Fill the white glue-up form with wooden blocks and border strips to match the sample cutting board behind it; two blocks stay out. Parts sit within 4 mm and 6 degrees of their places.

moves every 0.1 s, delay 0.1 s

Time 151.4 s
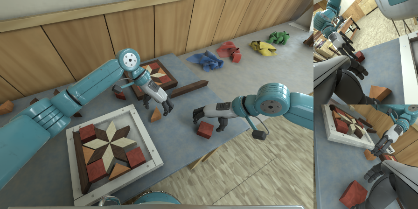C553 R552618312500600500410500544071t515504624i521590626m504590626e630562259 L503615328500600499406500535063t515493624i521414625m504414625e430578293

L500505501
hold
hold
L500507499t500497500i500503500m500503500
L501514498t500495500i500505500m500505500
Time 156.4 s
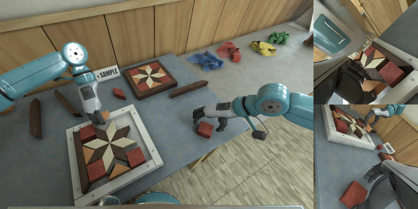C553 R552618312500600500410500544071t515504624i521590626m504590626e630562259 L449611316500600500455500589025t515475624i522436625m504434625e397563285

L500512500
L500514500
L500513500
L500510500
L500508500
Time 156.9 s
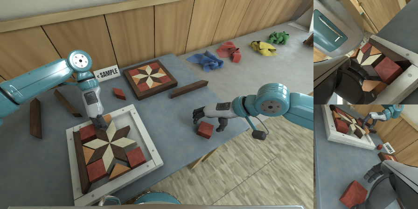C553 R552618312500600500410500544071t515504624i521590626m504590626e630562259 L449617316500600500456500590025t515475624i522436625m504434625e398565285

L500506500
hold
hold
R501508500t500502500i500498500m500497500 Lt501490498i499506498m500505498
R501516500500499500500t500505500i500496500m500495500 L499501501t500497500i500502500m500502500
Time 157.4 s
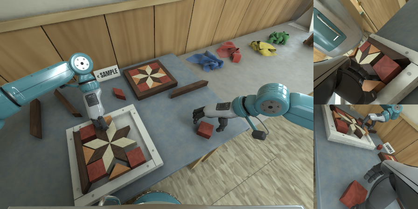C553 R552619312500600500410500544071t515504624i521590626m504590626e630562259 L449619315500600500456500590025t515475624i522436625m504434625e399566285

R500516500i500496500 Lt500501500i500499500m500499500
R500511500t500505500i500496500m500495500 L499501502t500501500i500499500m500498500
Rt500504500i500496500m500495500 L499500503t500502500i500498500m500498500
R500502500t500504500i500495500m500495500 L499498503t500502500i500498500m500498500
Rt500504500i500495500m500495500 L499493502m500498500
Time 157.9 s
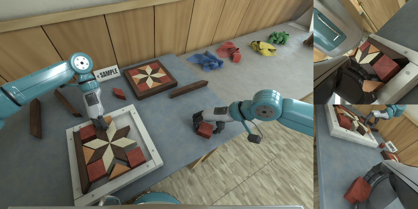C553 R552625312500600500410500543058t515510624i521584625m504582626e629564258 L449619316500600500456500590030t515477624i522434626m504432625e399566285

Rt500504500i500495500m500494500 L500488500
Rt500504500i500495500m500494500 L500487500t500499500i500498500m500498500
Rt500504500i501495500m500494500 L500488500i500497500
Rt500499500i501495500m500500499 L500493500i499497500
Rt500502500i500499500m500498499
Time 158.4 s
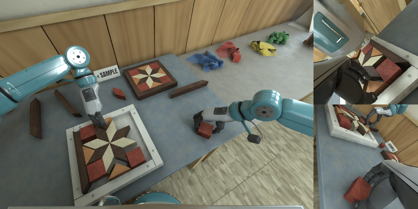C553 R552625312500600500410500543049t515513625i521577626m504576626e629564258 L448614316500600500456500590032t515478624i522431626m504430625e398564285

Rt500508499i500497499m500497499
Rt501514499i499494499m500495499
Rt501515498i500493499
Rt501515498i500492499m501494499
Ri500491499m501493499
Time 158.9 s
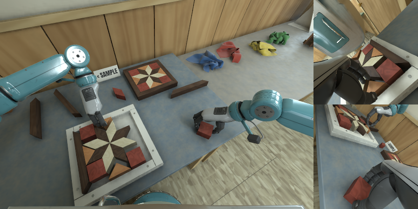C553 R552625312500600500410500543047t516514624i521576625m504576625e629564258 L448613316500600500456500590033t515477624i521429626m504429626e398564285

hold
R500498500 L500499500t500503500i500497500m500497500
R500489500 L497495501500497500500t500505500i500495500m500495500
R500478500 L494491503500494500500
R495467501500501500500 L490492506500490500500
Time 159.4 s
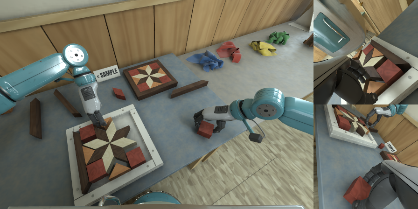C553 R552622312500600500410500543047t516514624i521576626m504576626e629564258 L448612317500600500453500588039t515480624i521426626m504426626e398564285

R487461502500503500500 L487495508500486500500
R471468503500506500500 L484498509500483500500
R455479504500509500500 L483500509500482500500
R446490505500511500500 L483500510500481500500
R444496506500512500500e459521542 L483500510500481500500e488494490
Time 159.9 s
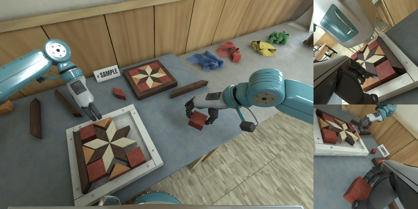C553 R538607314500600500415500552047t516514624i521576626m504576626e625564267 L440610321500600500430500572042t515482624i521424626m504424626e393562281

R444499506500512500500e454519540 L483500510500482500500
R444500506500512500500 L482500510500482500500
R444500506500512501500 L483500510500481500500
R444499506500512501500 L483500510501481500500
R444500505501512500500 L483500509501481500500
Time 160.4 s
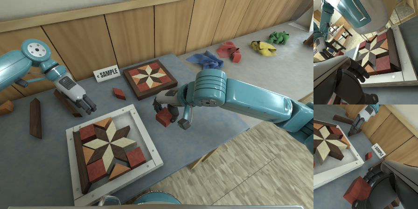C553 R508606317500600499429500570047t516514624i521576626m504576626e599574287 L431610326500600499410500544042t515482624i521424626m504424626e387560276

R444500506501512500500 L482500509500482500500
R444500506500512500500e439501514 L482500510500482500500
R445501506500512500500e440498509 L483500510500481500500
R449502505501511500500e444498503 L483500510500481500500
R455504504501509500500e452493502 L483500510501482500500
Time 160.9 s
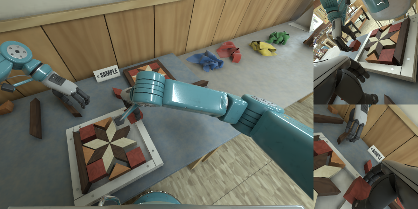C553 R481606320500600499444501583047t516514624i521576626m504576626e566577296 L423610331500600499401500514042t515482624i521424626m504424626e382559270

R466508503500507501500e467488503 L483500510501482500500
R478510503500505501500e480488503 L483500510500481500500
R490507502e491493502 L483500510500481500500
L483500509500481500500
L483500509501481501500
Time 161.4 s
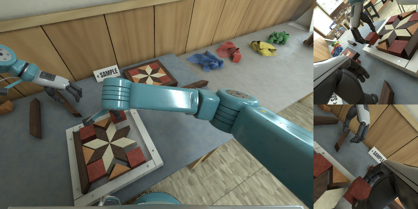C553 R465609321500600500454500589047t516514624i521576626m504576626e549572297 L413610337500600499403500476042t515482624i521424626m504424626e379558266

L483499510501482501500
L483499510500482500500
L483500510500481500500
L483502510500481500500
L483504509501482500500
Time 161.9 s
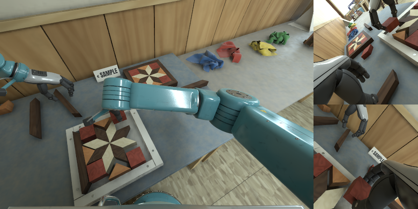C553 R465609321500600500454500589047t516514624i521576626m504576626e550572297 L404609342500600500417500444042t515482624i521424626m504424626e376556262

L484509509501483500500
L487514508500485500500
L491518505500490500500e500500500
L495519503500495500500e501501501
L498512501e501502500
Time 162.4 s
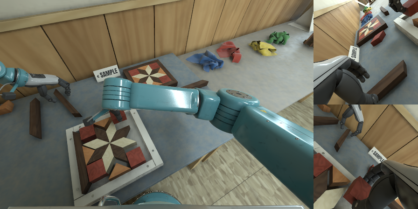C553 R465609321500600500454500589047t516514624i521576626m504576626e550572297 L397616346500600500434500425042t515482624i521424626m504424626e376557260

Le501503500
hold
hold
R500502501
R501504501e502496502
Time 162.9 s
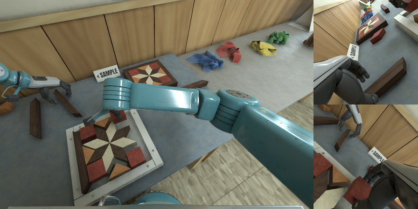C553 R465610321500600500454500589047t516514624i521576626m504576626e550572297 L396618346500600500434500425042t515482624i521424626m504424626e376558260

R501508500e503495503
R501512500e502496502
R500514500e501496502
R500514500e501494503
R500513500e501497502
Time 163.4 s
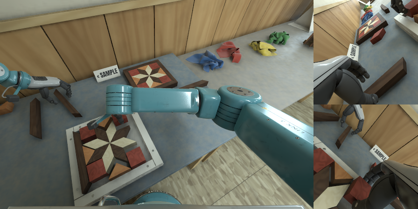C553 R465615321500600500454500589047t516514624i521576626m504576626e551570298 L396618346500600500434500425042t515482624i521424626m504424626e376558260

R500510500
R500508500
R500505500
R500503500
hold
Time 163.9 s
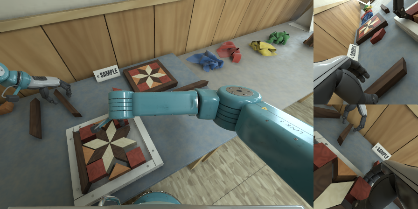C553 R466620322500600500454500589047t516514624i521576626m504576626e551570298 L396618346500600500434500425042t515482624i521424626m504424626e376558260

R500500500
hold
Rt501511499i499494499m500495499 L500501500t500497500i500504500m500503500
Rt500504500i500498500m500498500 L500508500500499501500t500495500i500506500m500506500
Rt500499500i500501500m500501500 L501514500t500495500i500506500
Rt500499500i500501500m500502500 L501514500t500496500i500506500m500506500
Rt500499500i500502500m500503500 L500511500t500496500i500506500m500506500
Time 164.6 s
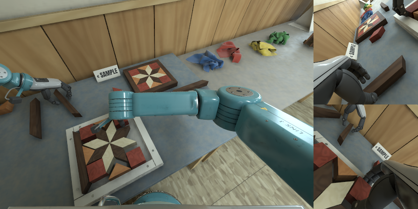C553 R466620322500600500454500589048t516512625i521576626m504576626e551570298 L397621346499600500435499424034t515478624i521430626m504429626e376559261

Rt500498500i500503500m500503500 L500506500i500506500m500506500
R500498500t500495500i500507500m500508500 Lt500496500i500506500m500506500
R500490500t499494500i500508500m500511500 Lt500496500i500506500m500506500
R503480502t499497500m500507500 Lt500496500i500507499m500506499
R515477510t499500500 Lt500497499i500503499m500501499
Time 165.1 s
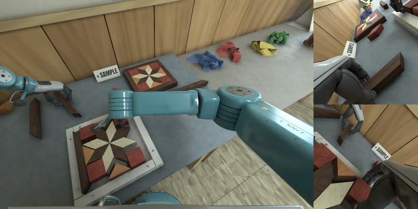C553 R466618321500600500454500589061t516508625i521583626m504584626e551570298 L397624346499600500435499424021t516474624i521438626m504437626e377560261

R530480519m500499500 Lt500490497i499506497m501502498
R541487526t500501500 Lt501484496i499509497m501503498
R546494529500501500500e542492503 Lt501484496i499510497m500505498
R547498530e542492500
R547500530e540493498 Li500511496m500506498
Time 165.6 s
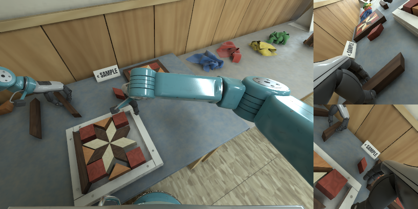C553 R482610332500600500455500589063t515508625i521586626m504586626e566565301 L397624346499600500435499424019t515472624i521439626m504438625e377560261

R548501530500501499500 Lt501485496
R549500531 L500498500
R548499531500501500500 L500489500
R548500530 L500478500
R548500530 L502466499501498500500
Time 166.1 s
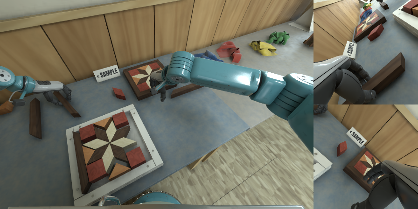C553 R507609348500600500456500590063t515508625i521586626m504586626e586562298 L397623346499600500435499424019t515473624i522439625m504438625e377559260

R548500530500501500500e524492492 L506460497500495500500
R548501530e521491492 L515466493500490500500
R548504530 L524479489500484499500
R543509527500501500500 L528491487500481499500
R536515523 L528497487500481499500
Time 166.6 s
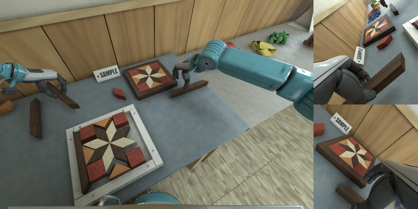C553 R533610364500600500456500590063t515508625i521586626m504586626e598559294 L403607344499600500446500416019t515473624i522439625m504438625e373552255

R524518515 L527500487499481500500
R513518508 L528500487499481499500
R505512503 L528499487500481499500
L528500487500481500500t502484496m500505498
L527500487500481500500
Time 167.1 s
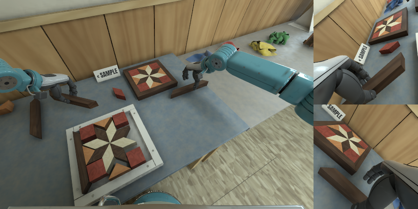C553 R544618371500600499457500590063t515508625i521586626m504586626e599562293 L417606336500600500478500402019t515473624i522440625m504438625e372552252

L528500488500480500500
L528499488500480500500
L528500487500481500500e513512523
L527500487500481499500
L527500488500481500500
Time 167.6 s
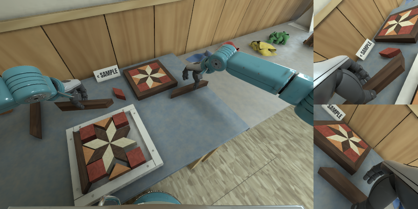C553 R544618371500600500457500590063t515508625i521586626m504586626e599562293 L432606330499600500514500401019t515473624i522439625m504438625e376557261

L525502489500482500500
L523505490500485500500
L517508492499488500500
L512509494499492500500
L506506497500496500500
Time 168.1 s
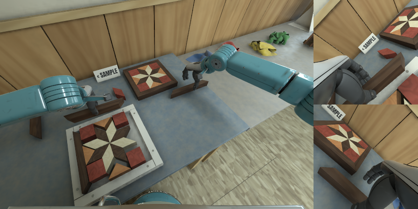C553 R544618371500600500457500590063t515508625i521586626m504586626e599562293 L444608324500600500542500409019t515473624i522439625m504438625e387566273

hold
hold
hold
L500502500500499501500
L500504500
L500508500500499500500
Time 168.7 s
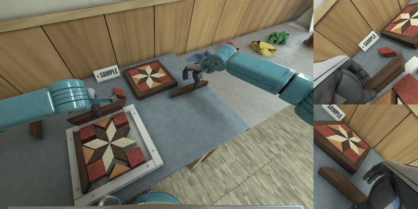C553 R544618371500600500457500590063t515508625i521586626m504586626e599562293 L446610323500600500546500411019t515473624i522439625m504438625e389568275

L500511500
L501510498
L501506497
L502503495
L503501493
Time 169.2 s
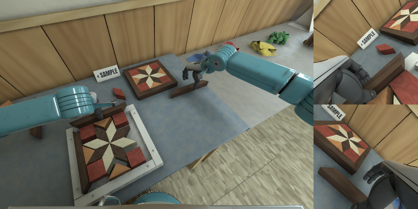C553 R544618371500600500457500590063t515508625i521586626m504586626e599562293 L446614323500600500547500412019t515473624i522439625m504438625e390570274

L504500492
L504499493
L504499494
L503500494
L503500495499500500500
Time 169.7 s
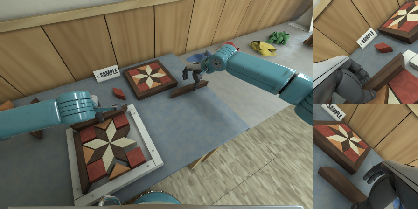C553 R544618371500600500457500590063t515508625i521586626m504586626e599562293 L448614319500600500547501412019t516473624i522439625m504438625e390571274

L502500496
L502500498
L501500498
L501502499t503484495e499498501
L500503499
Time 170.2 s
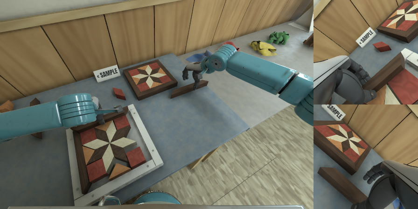C553 R544618371500600500457500590063t515508625i521586626m504586626e599562293 L449614317500600500547500412019t516473624i522439625m504438625e391572274

L500504500
L500505500
hold
hold
hold
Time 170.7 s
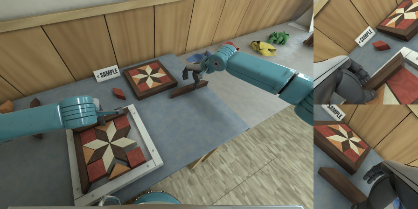C553 R544618371500600500457500590063t515508625i521586626m504586626e599562293 L449616317500600500547500412019t516472624i522439625m504438625e391572274

Lt501492498i499505498m500502499
Lt500499500i500500501m500501500
Lt500501500i500499500m500499500
Lt500502500i500499500m500499500
Lt500503500i500499499m500498499
Lt500504500i500498499m500497499
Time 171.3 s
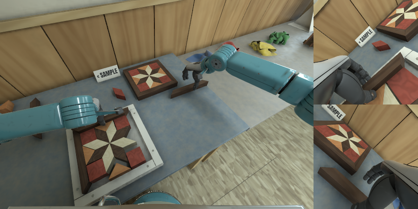C553 R544618371500600500457500590063t515508625i521586626m504586626e599562293 L449616317500600500547500412022t516473624i522437626m504436626e391572274

L500496499t500509501i500491500m500491500
L500490499t499509500m500493500
L500487500501500500500t499505500i500494500
L500488501t500499500
L500492501t500497500
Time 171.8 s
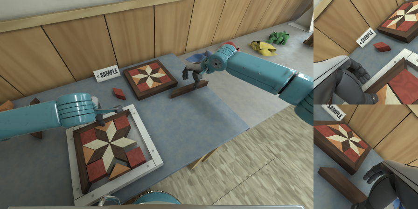C553 R544618371500600500457500590063t515508625i521586626m504586626e599562293 L449613317500600500547500412038t515482624i522428626m504429625e391571274

hold
hold
hold
L490498502500498500500t500506500i500494500m500493500
L479497504500497500500t500510500i500490500m500489500
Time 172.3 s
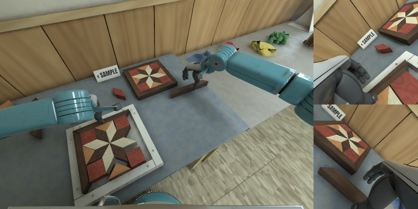C553 R544618371500600500457500590063t515508625i521586626m504586626e599562293 L449611317500600500547500412036t515479624i522428625m504428625e391570275

L467497506500495500500
L458498507500493500500
L450499508500491500500e474479473
L446500509500491500500e476477471
L446500510500491500500e479479471
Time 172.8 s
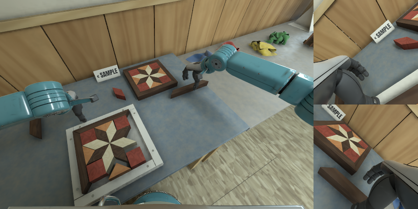C553 R544618371500600500457500590063t515508625i521586626m504586626e599562293 L428610321500600500558500418056t515489624i522418625m504418625e380563265

L446500510500491500500
L445500510500491500500
L445500510500491500500
L445499510501491500500
L446499510501491500500
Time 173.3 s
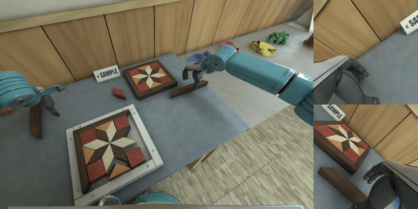C553 R544618371500600500457500590063t515508625i521586626m504586626e599562293 L399610326500600499570499429056t515489624i522418625m504417625e372554251

L446500509500491501500
L446500509500491501500
L446500510500491500500
L445499510501491500500
L446500510501491501500
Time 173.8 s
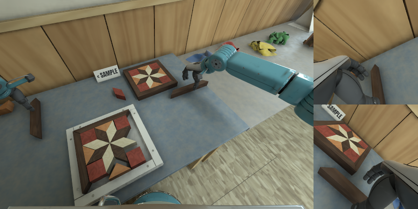C553 R544618371500600500457500590063t515508625i521586626m504586626e599562293 L370610332501600499581499442056t515489624i522418625m504417625e370550247

L446500510501491501500
L446501510500491501500
L447504509500491501500e506506517
L452509509501492501500e507506520
L460514508501493501500
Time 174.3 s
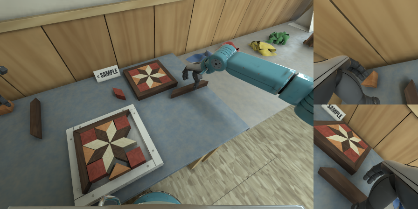C553 R544618371500600500457500590063t515508625i521586626m504586626e599562293 L343611336500600499589499454056t515489624i522418625m504417625e372553252

L474518506500495501500
L487518503
L496512501
hold
hold
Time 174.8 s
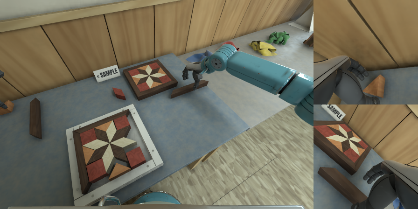C553 R544618371500600500457500590063t515508625i521586626m504586626e599562293 L331618338500600500592500461056t515489624i522418625m504417625e375556260

hold
hold
hold
L499508501500498500500t500494500i499505500m500505500
L499516501
L500516500500498500500i500505500
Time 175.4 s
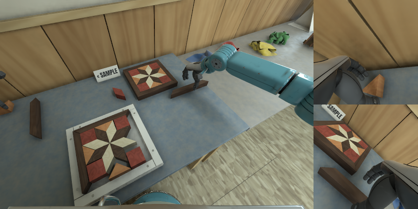C553 R544618371500600500457500590063t515508625i521586626m504586626e599562293 L331620338500600500593500462051t515486624i521420625m504420625e376557260

L500511500t500496500i500505500m500505500
Lt500496500i500505500m500505500
L500502500i500505500m500505500
Lt500497500i500505500m500505500
Lt499497500i500505500m500505500
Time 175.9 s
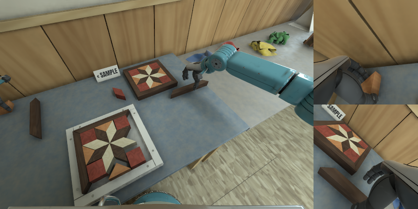C553 R544618371500600500457500590063t515508625i521586626m504586626e599562293 L331625338500600500593500463038t516480624i521428625m504427625e377559262

Lt499496500i500505500m500505500
Lt500501500i500501500m500505500
Lt500497500i500501500m501500500
Lt501493499i500504499m500500499
Lt501488498i500506498m500501499
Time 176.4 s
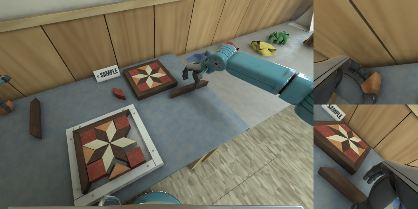C553 R544618371500600500457500590063t515508625i521586626m504586626e599562293 L331624338500600500593500463034t515480624i521431626m504431626e377559262

Lm500503499
Lt500492498i500506499m500504499
L500498500t500497500i500503500
L501489500t499502501i500500501m500502500
L501477500
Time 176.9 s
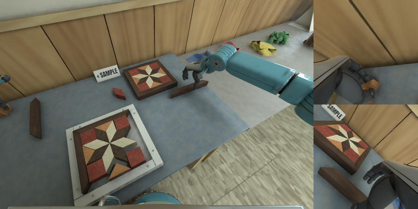C553 R544618371500600500457500590063t515508625i521586626m504586626e599562293 L331624338500600500593500464018t516469623i521439624m504434624e377559262

L505466499500503500500t499501501i500500501m500502501
L512460497500506499500t500498500i500502500m500502500
L525468495500511499500t500498501i500503501m500503501
L522484496500509500500t500497500i500504500m500504500
Lt500497500i500504500m500504500
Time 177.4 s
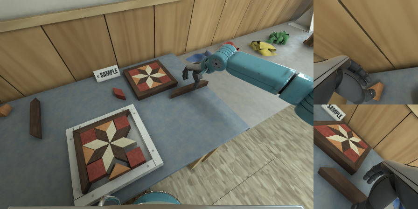C553 R544618371500600500457500590063t515508625i521586626m504586626e599562293 L338607337500600500589501454017t516470624i521440625m504437625e372552254

Lt500496500i500505500m500505500
Li500504500m500505500
Lt499497500i500505500m500505500
Lt499496500i500505500m500505500
Lt500496500i500504500m500505500
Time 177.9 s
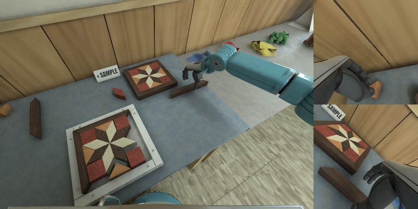C553 R544618371500600500457500590063t515508625i521586626m504586626e599562293 L339607337500600500588500453005t515465624i521446626m504444625e372552253

Lt500496500m500505500
Lt500503500i500491500m500494500
L498502499500501500500t500510500i500486500m500487500
L496504498500502500500t500515500i500482501m500484500
L495505497500503500500t500518500i500481500m500482500
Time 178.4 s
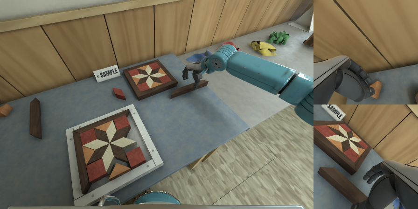C553 R544618371500600500457500590063t515508625i521586626m504586626e599562293 L338608337500600500588500452013t515468624i521439626m504439625e372552252

L495506497500503500500t500515500i500485499m500485500
L493507497500503500500t500509500i500491499
L492507497500503500500
L492508496500504500500
L492508496500505500500
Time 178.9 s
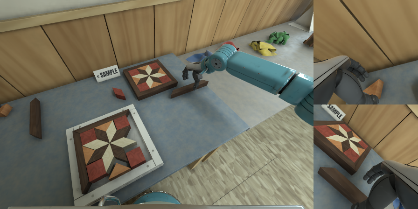C553 R544618371500600500457500590063t515508625i521586626m504586626e599562293 L335611335500600500585500447047t515484624i521422625m504422625e371552251

L492509496500504500500
L493508497500504500500
L494508497500503500500
L495507497500503500500
L496507498
